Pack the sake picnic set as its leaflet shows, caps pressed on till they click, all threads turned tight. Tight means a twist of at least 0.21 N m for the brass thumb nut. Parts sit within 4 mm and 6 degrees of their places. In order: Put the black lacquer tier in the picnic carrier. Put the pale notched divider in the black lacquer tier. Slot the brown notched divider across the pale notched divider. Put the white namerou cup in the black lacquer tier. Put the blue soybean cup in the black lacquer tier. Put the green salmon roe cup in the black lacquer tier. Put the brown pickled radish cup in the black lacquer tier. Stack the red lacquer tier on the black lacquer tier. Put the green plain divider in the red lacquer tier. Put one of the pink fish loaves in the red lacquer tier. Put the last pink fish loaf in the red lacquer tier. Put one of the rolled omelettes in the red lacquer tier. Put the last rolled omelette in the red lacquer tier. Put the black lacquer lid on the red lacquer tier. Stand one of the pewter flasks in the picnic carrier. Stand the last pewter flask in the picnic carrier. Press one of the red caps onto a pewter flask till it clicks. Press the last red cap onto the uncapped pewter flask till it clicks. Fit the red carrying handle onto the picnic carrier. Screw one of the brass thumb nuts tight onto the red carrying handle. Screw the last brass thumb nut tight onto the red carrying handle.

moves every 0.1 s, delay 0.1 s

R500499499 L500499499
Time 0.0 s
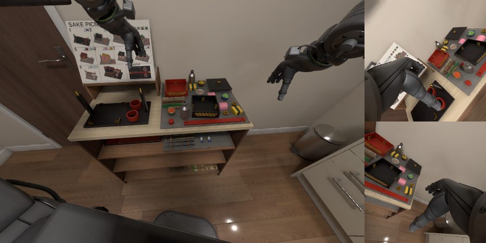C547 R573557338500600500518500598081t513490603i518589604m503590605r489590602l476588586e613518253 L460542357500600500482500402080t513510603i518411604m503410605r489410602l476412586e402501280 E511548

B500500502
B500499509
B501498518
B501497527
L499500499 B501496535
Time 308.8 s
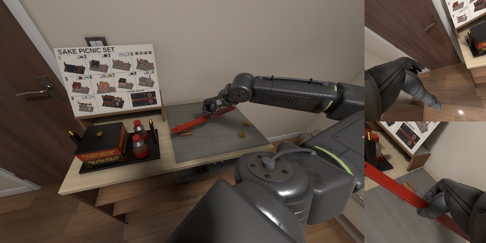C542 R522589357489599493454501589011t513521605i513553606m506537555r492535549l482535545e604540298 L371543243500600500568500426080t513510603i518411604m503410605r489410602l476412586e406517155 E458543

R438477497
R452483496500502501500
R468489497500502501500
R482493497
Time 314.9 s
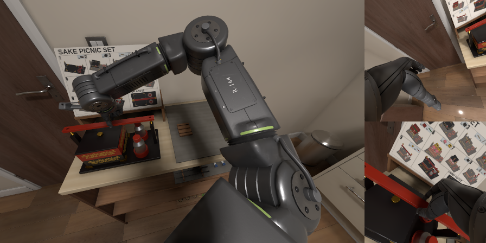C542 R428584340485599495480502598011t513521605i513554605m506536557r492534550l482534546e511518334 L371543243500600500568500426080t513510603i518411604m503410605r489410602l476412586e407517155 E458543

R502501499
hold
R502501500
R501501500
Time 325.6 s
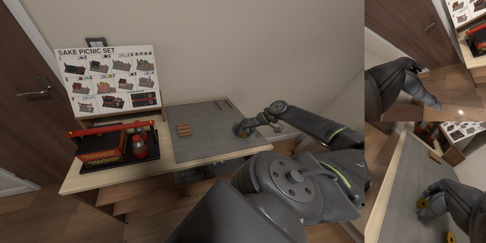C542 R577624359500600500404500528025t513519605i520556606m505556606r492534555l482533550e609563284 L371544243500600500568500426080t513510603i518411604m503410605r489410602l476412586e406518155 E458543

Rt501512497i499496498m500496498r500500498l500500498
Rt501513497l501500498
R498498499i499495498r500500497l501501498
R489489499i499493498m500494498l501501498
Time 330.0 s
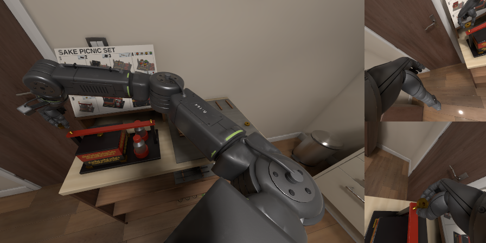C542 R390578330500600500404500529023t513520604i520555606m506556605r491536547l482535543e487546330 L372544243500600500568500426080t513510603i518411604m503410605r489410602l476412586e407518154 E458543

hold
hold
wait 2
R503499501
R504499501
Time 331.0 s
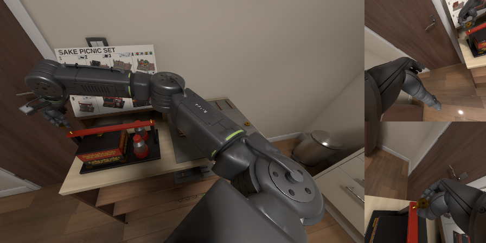C542 R390578331500600500404500529023t513520604i521555606m506556605r491536547l482535543e487546331 L372544243500600500568500426080t513510603i518411604m503410605r489410602l476412586e407518154 E458543

R501500500
R500501501498500500500t501509498
R500503501
R500504501
R501505500499500501500
R502506500
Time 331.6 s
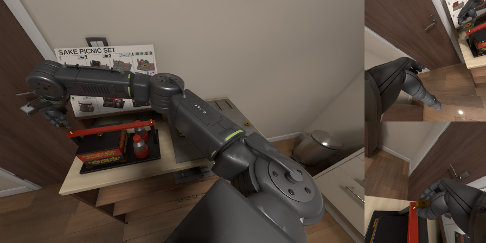C542 R390579331500600498404501529023t513520604i521555606m506556605r491536547l482535543e487547330 L372544243500600500568500426080t513510603i518411604m503410605r489410602l476412586e407518154 E458543

R502506500
R502506500
R502506499
R502506499
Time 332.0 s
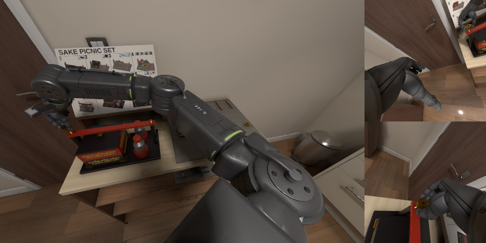C542 R390581331499600498404500529023t513520604i521555606m506556605r491536547l482535543e487548331 L372544243500600500568500426080t513510603i518411604m503410605r489410602l476412586e407518154 E458543

R502505499
R502503500
R501502500
R501501500
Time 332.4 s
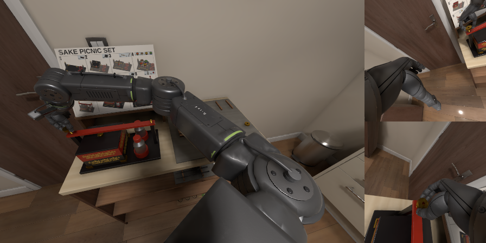C542 R390583331499600498404500529023t513520604i521555606m506556605r491536547l482535543e488549331 L372544243500600500568500426080t513510603i518411604m503410605r489410602l476412586e407518154 E458543

R501501500
hold
R501501500
R501502500
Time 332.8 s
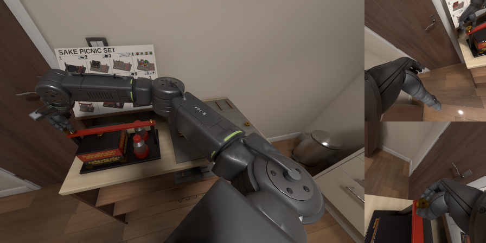C542 R390584331499600498404500529023t513520604i521555606m506556605r491536547l482535543e488549331 L372544243500600500568500426080t513510603i518411604m503410605r489410602l476412586e407518154 E458543

R501503500
R502504500
R502504500
Rt502510498m499496499
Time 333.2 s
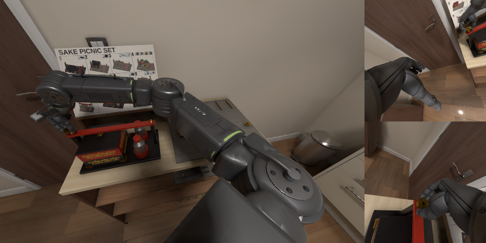C542 R390585331499600498404500529023t513520604i521555606m506556605r491536547l482535543e487550331 L372544243500600500568500426080t513510603i518411604m503410605r489410602l476412586e407518154 E458543

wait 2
Rt501508499
R501499500500501500500t500503500i500498500m500499500
R500499500501501500500t500499500i500501500m500501500
R499499501503500499500t500499500
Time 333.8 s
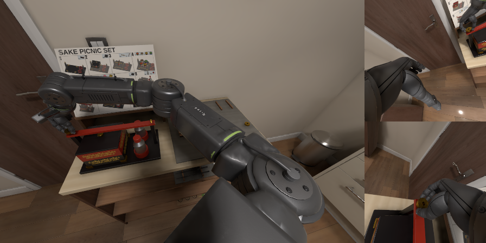C542 R390586331499600498404500529023t513520605i521555606m505556605r491536547l482535543e488551331 L372544243500600500568500426080t513510603i518411604m503410605r489410602l476412586e407518154 E458543

R498498501t500499500i500502500m500502500
R497498502t500498500i500503500m500503500
R496498502t500496500i500507500m500506500r500500501l500500501
R495499502t500492499i500512500m500510500l500500502
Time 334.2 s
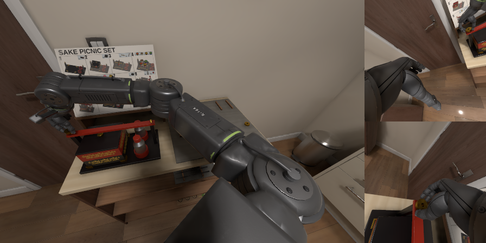C542 R389586331500600500404500529030t513515605i521557606m505558605r491536547l482535543e486550330 L372544243500600500568500426080t513510603i518411604m503410605r489410602l476412586e407518155 E458543

R492499497t499488499i499514500m500513500r500498505l500499502e489497491
R488499493t499489499r500499503l500498505e486497487
R485499492t499492499l500499503e482499484
R483499495t499500500i500501499r500500502l500500503e480500481
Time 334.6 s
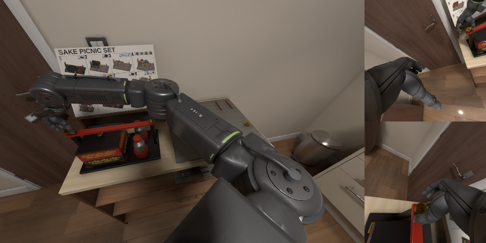C542 R386585331501600500404501529056t513503604i520571606m505571605r492534551l482534546e483549328 L372544243500600500568500426080t513510603i518411604m503410605r489410602l476412586e407518154 E458543

R484499501t500504500
R486499508t500506501
R490499514t499507501r500500502l501500501
R495500518t496508500
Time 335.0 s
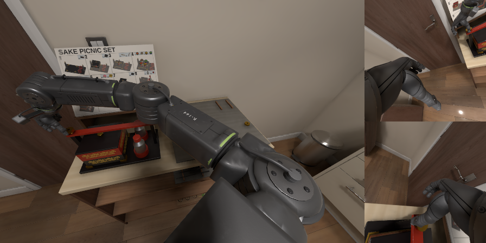C542 R380585330501600500404501529061t516499604i520572605m505573605r492534553l481533548e477549322 L372543243500600500568500426080t513510603i518411604m503410605r489410602l476412586e407517155 E458543

R503500520t493508500r500500502
R511500519t491506500l500500501
R517500515t489501500
R521500507t489496500l500499501
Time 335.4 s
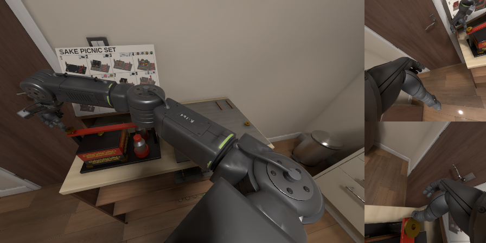C542 R379585336501600500405501530048t518511604i520572605m505573605r492534555l482533549e476549320 L372543243500600500568500426080t513510603i518411604m503410605r489410602l476412586e407517155 E458543

R521500499t491493500
R519499491t496492500
R513499486t503497500
R507500483t505499500
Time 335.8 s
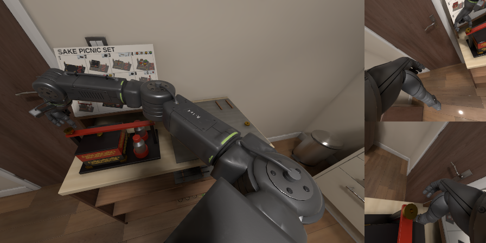C542 R385585337500600501404500529053t507507604i520572605m505573605r492534555l482532550e482550327 L372543243500600500568500426080t513510603i518411604m503410605r489410602l476412586e407517154 E458543

R500500483t505500500
R494500484t505501500
R488499488t505502500
R485499493t505504500
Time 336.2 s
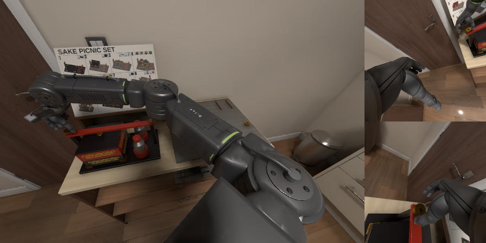C542 R385585331500600500404500529057t509503604i520572605m505573605r492534555l482532550e483549327 L372543243500600500568500426080t513510603i518411604m503410605r489410602l476412586e407518154 E458543

R483499500t505507501
R485500507t502508501
R490500514t500509501
R496500518t497508500
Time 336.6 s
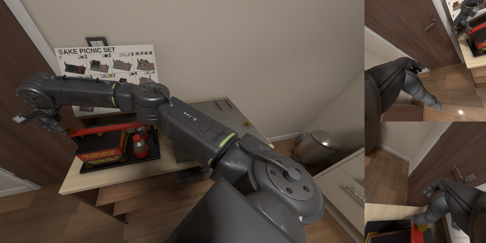C542 R380585330501600500404501529057t517503604i520572605m505573605r492534555l482532550e477550322 L371543243500600500568500426080t513510603i518411604m503410605r489410602l476412586e407517155 E458543

R503500519t495506500
R510500517t493503499
R516500513t492499500e514498515
R520500506t492496500
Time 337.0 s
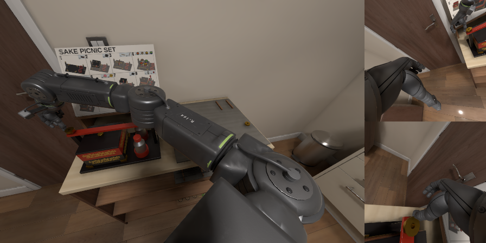C542 R379585336501600500404501530046t517513605i520572605m505573605r492534555l482532550e476550320 L372543243500600500568500426080t513510603i518411604m503410605r489410602l476412586e407517155 E458543

R521499499t494492500
R519499492t496490500
R513499486t499493500
R507499483t501494500
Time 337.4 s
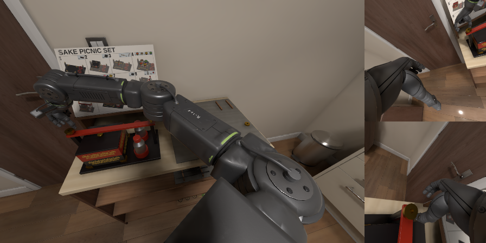C542 R385586337500600501404500529051t509509604i520572605m505573605r492534555l482532550e482550327 L372544243500600500568500426080t513510603i518411604m503410605r489410602l476412586e407518154 E458543

R500500483t503499500
R494499484t505501500
R488500488
R485499493t505504500
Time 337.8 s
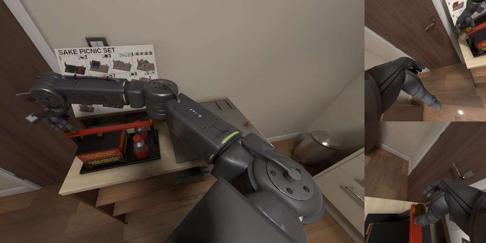C542 R385586331500600501404500529058t509502604i520572605m505573605r492534555l482532550e483549327 L372544243500600500568500426080t513510603i518411604m503410605r489410602l476412586e407518154 E458543

R483499500t505507501
R485500507t503508500
R490500514t500509500
R496500518t497509500
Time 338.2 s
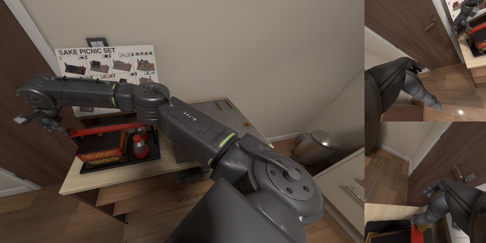C542 R380586330501600500404501529058t517502604i520572605m505573605r492534555l482532550e477550322 L371544243500600500568500426080t513510603i518411604m503410605r489410602l476412586e407518155 E458543

R504499519t495507500
R510500518t492503500
R516500513t492499500
R519500507t492495500
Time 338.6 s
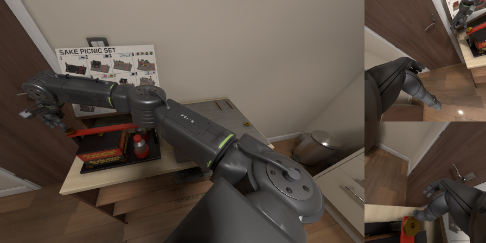C542 R379586336501600500404501530046t517514604i520572605m505573605r492534555l482532550e476550321 L372544243500600500568500426080t513510603i518411604m503410605r489410602l476412586e407518155 E458543

R520500498t494493500
R519499492t498492500
R513499486t502495500e511497510
R508499484
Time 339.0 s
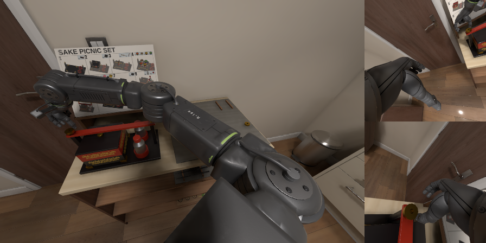C542 R385586337500600501404500529051t508509604i520572605m505573605r492534555l482532550e482551327 L372544243500600500568500426080t513510603i518411604m503410605r489410602l476412586e407518154 E458543

R504499487t504498501
Rt505499501
Rt506501501
hold
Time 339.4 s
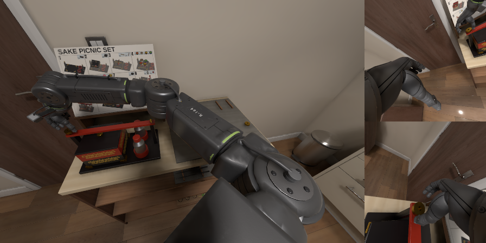C542 R386585332500600500404500529056t511504605i520572605m505573605r492534555l482532550e484549328 L372543242500600500568500426080t513510603i518411604m503410605r489410602l476412586e407518154 E458543

hold
R497500495t502502500
R493500491t501502500
R488500490t501503500
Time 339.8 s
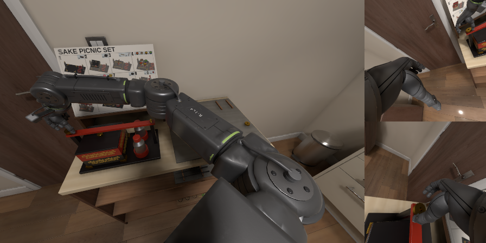C542 R386586332500600500404500529056t514504605i520572605m505573605r492534555l482532550e483549328 L372543243500600500568500426080t513510603i518411604m503410605r489410602l476412586e407517154 E458543

R485500494500500501500t501505500
R483500501
R485500508t500507500
R490500514t498508500
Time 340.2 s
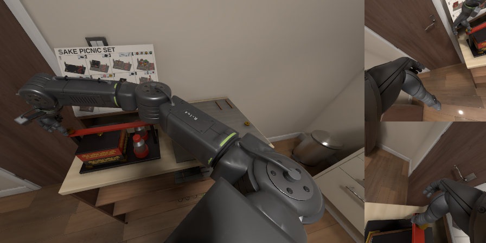C542 R380586330500600500404500529058t516502604i520572605m505573605r492534555l482532550e479549324 L371543243500600500568500426080t513510603i518411604m503410605r489410602l476412586e407518155 E458543

R496500518t496508500
R504500519t494506500
R510500517t492502499
R516500512t492498499
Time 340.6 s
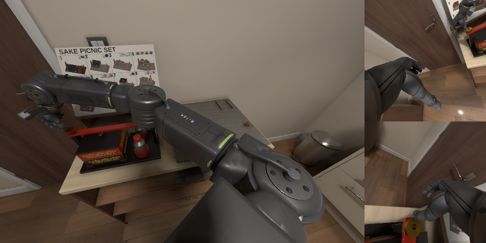C542 R379586335500600500404500529047t517513604i520572605m505573605r492534555l482532550e476550320 L372543243500600500568500426080t513510603i518411604m503410605r489410602l476412586e407517155 E458543

R520500506t493495500
R520499499t498494500
R518499492t501493501
R513499486t503496500e510495510
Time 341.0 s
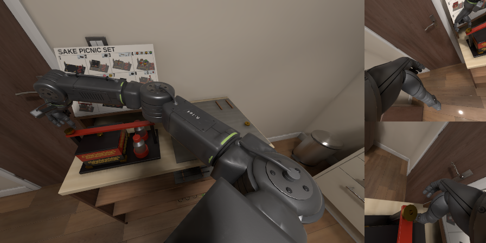C542 R384586337500600500404500529051t509509604i520572605m505573605r492534555l482532550e481550325 L372543243500600500568500426080t513510603i518411604m503410605r489410602l476412586e407517154 E458543

R507499483e504495504
R500499482t504499500
R494499483
R488499487t506501501
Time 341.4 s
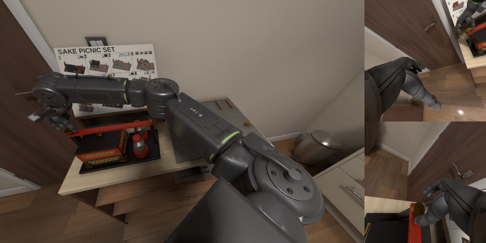C542 R386586332500600500404500529056t509503604i520572605m505573605r492534555l482532550e484549328 L372543242500600500568500426080t513510603i518411604m503410605r489410602l476412586e407518154 E458543

R484499493t506504501
R483500501t505506501
R485500508t503508501
R490500514t500509501
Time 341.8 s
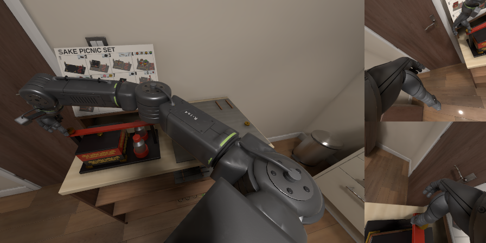C542 R380586330500600500404500529059t517501604i520572605m505573605r492534555l482532550e479549324 L371543243500600500568500426080t513510603i518411604m503410605r489410602l476412586e407518155 E458543

R496500517t497509500
R503500518t495507500
R510500517t493504499
R516500513t492500500
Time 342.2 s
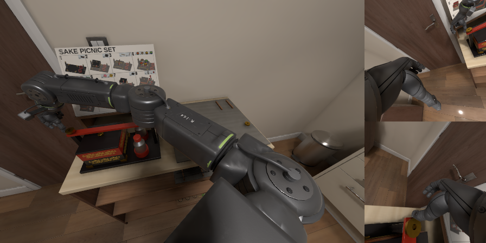C542 R379586335500600500404500529048t519512605i520572605m505573605r492534555l482532550e476550320 L372543243500600500568500426080t513510603i518411604m503410605r489410602l476412586e407517155 E458543

R520500507t492496500
R521500499t493493500
R519500492t495491500
R514499486t499492500
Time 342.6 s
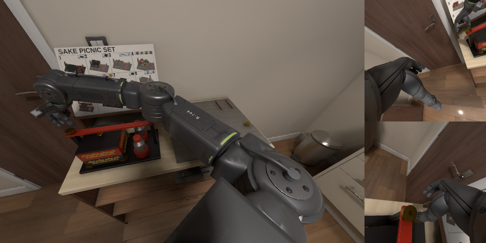C542 R384586337500600500404500529049t510511604i520572605m505573605r492534555l482532550e481550325 L372543243500600500568500426080t513510603i518411604m503410605r489410602l476412586e407517154 E458543

R507499483t502495500
R500499482t504497500
R494500483t504500500
R488500487t506502500
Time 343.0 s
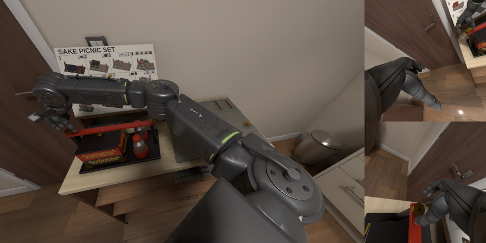C542 R385586331500600500404500529058t510502604i520572605m505573605r492534555l482532550e483550328 L372543243500600500568500426080t513510603i518411604m503410605r489410602l476412586e407518154 E458543

R485500494
R484499501t505506501
R485500508t502507500
R490500514t500508500
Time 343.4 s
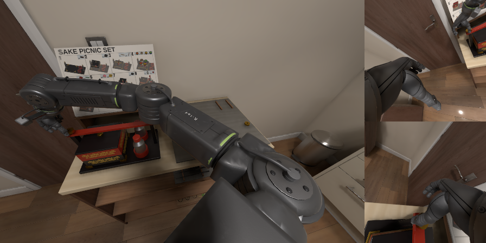C542 R381586330500600500404500529059t516501604i520572605m505573605r492534555l482532550e479550324 L371543243500600500568500426080t513510603i518411604m503410605r489410602l476412586e407518155 E458543

R496500518t497509500
R503499519t494507500
R510499518
R516500513t491500500e514498515
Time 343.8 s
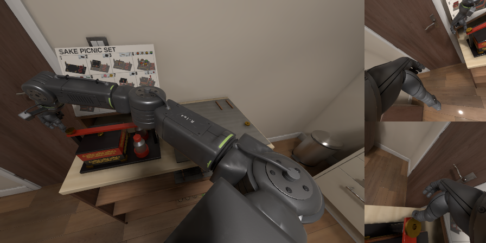C542 R379586335500600500404500529048t518512604i520572605m505573605r492534555l482532550e476551320 L372543243500600500568500426080t513510603i518411604m503410605r489410602l476412586e407517155 E458543

R520500507t492496500
R521500498t493493500
R518499491t498493500
R513499486t502495500
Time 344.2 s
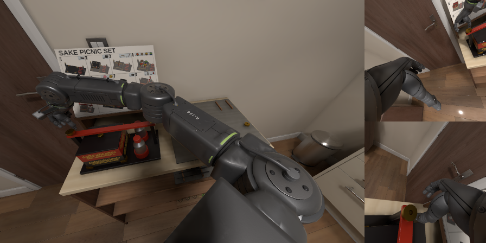C542 R384587337499600500404499529050t509509604i520572605m505573605r492534555l482532550e481551326 L372544243500600500568500426080t513510603i518411604m503410605r489410602l476412586e407518154 E458543

R507499484t504497500
R504499487
Rt505500501
hold
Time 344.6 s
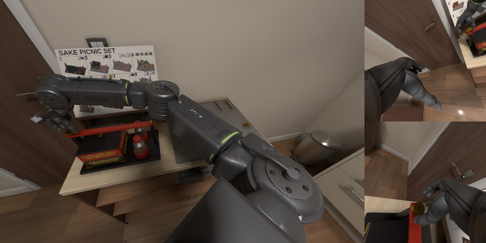C542 R386587332500600500404500529056t511504604i520572605m505573605r492534555l482532550e484551329 L372544243500600500568500426080t513510603i518411604m503410605r489410602l476412586e406518154 E458543

Rt504502501
Rt503503500
Rt503504500
Rt502504500
Rt501504500
Rt500505500
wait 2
R497500495t499505500
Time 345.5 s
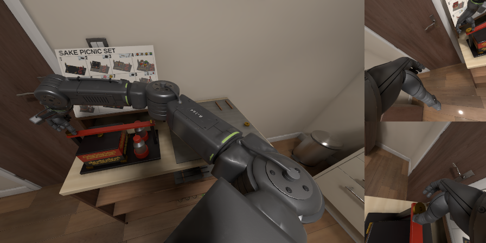C542 R386587332500600500404500529055t514505604i520572605m505573605r492534555l482532550e484551329 L372544243500600500568500426080t513510603i518411604m503410605r489410602l476412586e406518154 E458543

R493500491
R487500490t499506500
R484500494
R483500501t501508500
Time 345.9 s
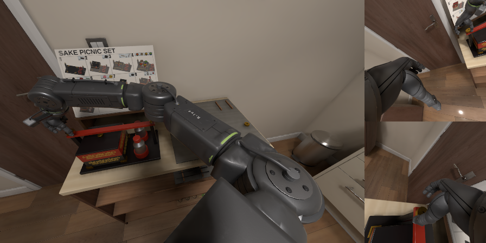C542 R383587330500600500404500529058t513502604i520572605m505573605r492534555l482532550e482551327 L371544243500600500568500426080t513510603i518411604m503410605r489410602l476412586e406518154 E458543

R485500508t500510500
R490499514
R496499518t496507500
R504499519t494504500
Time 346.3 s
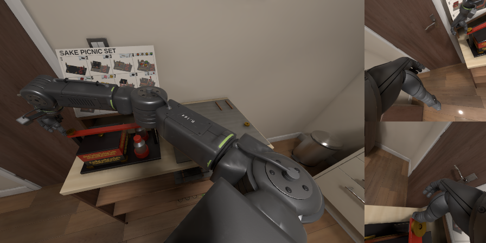C542 R379587333500600500404500529048t516512604i520572605m505573605r492534555l482532550e476551320 L372545243500600500568500426080t513510603i518411604m503410605r489410602l476412586e407518155 E458543

R510500517t494500500
R515500511t496497500
R518499505t499495500
R520499498t501494500
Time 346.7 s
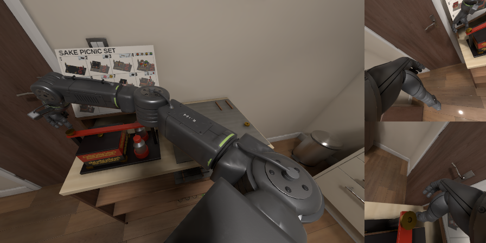C542 R381588337500600500404500529047t510513604i520572605m505573605r492534555l482532550e477552322 L372544243500600500568500426080t513510603i518411604m503410605r489410602l476412586e407518154 E458543

R519499492t502494500e519498517
R514500486t502495500e513497511
R508500481t503495500
R500499480t504497500
